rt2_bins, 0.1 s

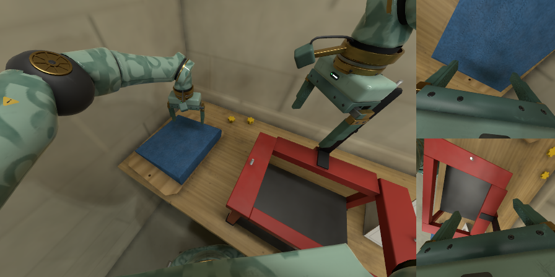R 379 -265 341, 1 0 -100, 100 -1 1, 110. L 614 28 152, 0 0 -100, 24 97 0, 110. Base. Camera 176 -9 565, 62 -7 -78, -11 -99 0

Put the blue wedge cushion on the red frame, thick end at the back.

0 128 128 128 128 128 128 0 128 128 128 128 128 128 0 134 144 118
